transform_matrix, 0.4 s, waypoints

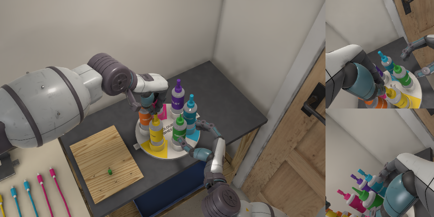R 579 45 962, 83 51 -20, 52 -85 0, 63, tips 21 16 153, 34 99 154, 9 99 154. L 642 156 1051, -1 -1 -100, -52 85 0, 0, tips 21 -49 153, 25 -66 156, 9 -54 93. Base. Camera 129 215 1757, 58 -10 -81, -18 -98 -1
right matrix: 0.175 0.525 0.833 0.579 0.102 -0.851 0.515 0.045 0.979 -0.005 -0.203 0.962; gripper: 0.063; thumb: 0.021 0.016 0.153; index: 0.034 0.099 0.154; middle: 0.009 0.099 0.154
left matrix: -0.854 -0.520 -0.013 0.642 -0.520 0.854 -0.008 0.156 0.015 0.000 -1.000 1.051; gripper: 0.000; thumb: 0.021 -0.049 0.153; index: 0.025 -0.066 0.156; middle: 0.009 -0.054 0.093
base: 0.000 0.000 0.000

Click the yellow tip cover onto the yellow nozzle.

right middle: 0.009 0.100 0.154
left matrix: -0.854 -0.520 -0.013 0.641 -0.520 0.854 -0.008 0.157 0.015 0.000 -1.000 1.034; thumb: 0.021 -0.053 0.152; index: 0.025 -0.061 0.154; middle: 0.009 -0.054 0.087
